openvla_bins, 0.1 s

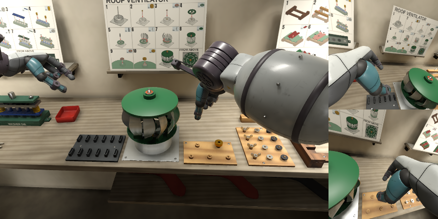R 128 0 713, -15 75 65, 52 -50 69, 26, tips 21 26 153, 22 90 155, 8 54 93. L -333 -95 721, 73 55 41, 4 57 -82, 40, tips 21 -17 154, 21 -99 155, 9 -54 93. Base. Camera 574, -3 -84 -55

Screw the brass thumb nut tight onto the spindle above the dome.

139 140 136 123 128 121 56 128 128 128 128 128 128 128 128 128 128 128 128 128 128 128 86 128 128 128 128 128 128 128 128 128 128 128 128
